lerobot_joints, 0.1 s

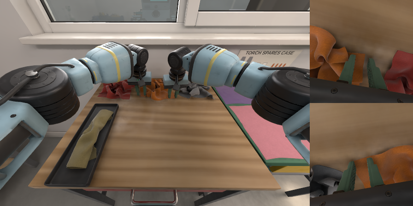R joints 132 11 -97 54 92 -82 39, 699 -96 795, 15 0 -99, -8 100 -1, 24. L joints 133 0 -103 37 100 -81 36, 719 73 798, 14 1 -99, 0 100 1, 25. Torso joints 242. Base. Head 0 42. Camera 247 0 1148, 74 0 -67, 0 -100 0
{"right_j1.pos": 132.2, "right_j2.pos": 10.8, "right_j3.pos": -96.8, "right_j4.pos": 54.3, "right_j5.pos": 91.9, "right_j6.pos": -81.9, "right_j7.pos": 38.7, "right_grip.pos": 22, "left_j1.pos": 133.5, "left_j2.pos": 0.3, "left_j3.pos": -103.3, "left_j4.pos": 36.6, "left_j5.pos": 99.6, "left_j6.pos": -81.5, "left_j7.pos": 35.5, "left_grip.pos": 23, "t1.pos": 242.1, "forward.pos": 0.0, "left.pos": 0.0, "turn_left.pos": 0.0, "pan.pos": -0.1, "tilt.pos": 42.0}

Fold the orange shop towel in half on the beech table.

{"right_j1.pos": 132.1, "right_j2.pos": 10.7, "right_j3.pos": -96.9, "right_j4.pos": 54.2, "right_j5.pos": 91.8, "right_j6.pos": -81.9, "right_j7.pos": 38.7, "right_grip.pos": 22, "left_j1.pos": 133.1, "left_j2.pos": 0.2, "left_j3.pos": -103.3, "left_j4.pos": 36.6, "left_j5.pos": 99.3, "left_j6.pos": -81.1, "left_j7.pos": 35.6, "left_grip.pos": 23, "t1.pos": 242.1, "forward.pos": 0.0, "left.pos": 0.0, "turn_left.pos": 0.0, "pan.pos": -0.1, "tilt.pos": 42.0}
